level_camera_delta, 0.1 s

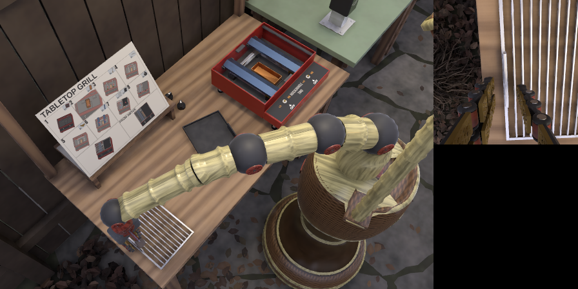R -293 1347 390, 0 100 1, 64 0 77, 31. Base. Camera 2218, 0 87 50, 100 0 0

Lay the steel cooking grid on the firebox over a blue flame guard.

R493522506500500500500 B500500500
